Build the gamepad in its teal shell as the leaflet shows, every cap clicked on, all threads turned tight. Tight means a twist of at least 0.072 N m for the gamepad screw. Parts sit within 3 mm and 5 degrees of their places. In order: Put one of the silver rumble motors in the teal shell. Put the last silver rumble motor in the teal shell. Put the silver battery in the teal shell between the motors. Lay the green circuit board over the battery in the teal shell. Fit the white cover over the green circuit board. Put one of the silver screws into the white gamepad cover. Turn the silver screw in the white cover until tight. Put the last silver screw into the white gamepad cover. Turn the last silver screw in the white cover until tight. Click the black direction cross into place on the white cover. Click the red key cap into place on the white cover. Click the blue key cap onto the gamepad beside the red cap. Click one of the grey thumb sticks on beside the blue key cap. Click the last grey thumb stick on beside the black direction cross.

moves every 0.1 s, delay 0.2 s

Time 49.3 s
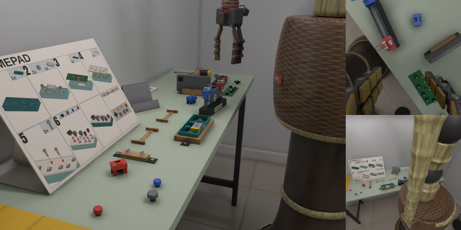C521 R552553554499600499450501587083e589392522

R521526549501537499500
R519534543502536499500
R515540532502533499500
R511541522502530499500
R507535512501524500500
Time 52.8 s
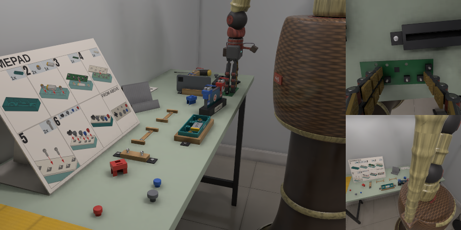C521 R564590581500600500539500592076e583422552

hold
R501498500500500500494
hold
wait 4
R501488499
R500476498e506483490
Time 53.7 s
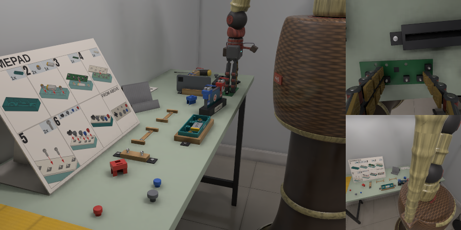C521 R564590581500600500539500592075e583422552

R498464496e509474483
R495456492
R488450485500499500500
R480450476
R472454466
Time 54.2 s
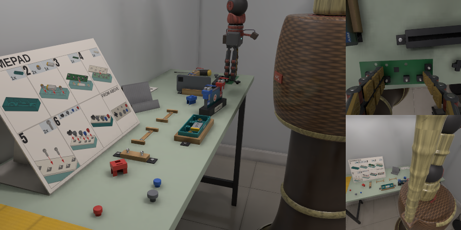C521 R561571578500600501539499592075e587407541

R467461460
R465472455
R463480451
R464489447498499501500
R465494445
